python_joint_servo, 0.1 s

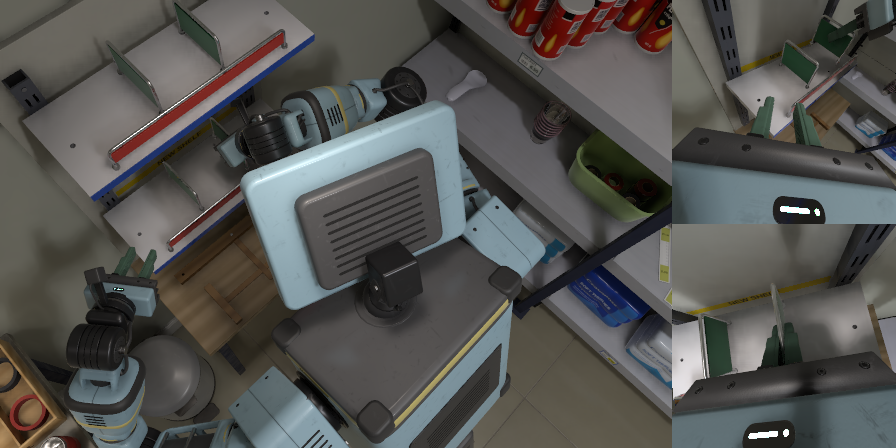R joints 120 20 -75 102 62 -98 76, 558 -46 420, 63 1 -78, 1 -100 -1, 4. L joints 59 44 3 127 -96 85 -2, 471 238 432, 57 -68 -45, -77 -64 -1, 28. Torso joints 446. Base. Camera 23 248 1417, 23 -30 -92, -70 -72 6
right.servo_j([2.093, 0.352, -1.310, 1.782, 1.087, -1.708, 1.324])
right.gripper.move(0.004)
left.servo_j([1.025, 0.767, 0.048, 2.225, -1.682, 1.482, -0.033])
left.gripper.move(0.028)
torso.move(0.446)
base.move(0.000, 0.000, 0.000)

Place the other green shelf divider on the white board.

right.servo_j([2.081, 0.336, -1.320, 1.784, 1.064, -1.702, 1.343])
right.gripper.move(0.000)
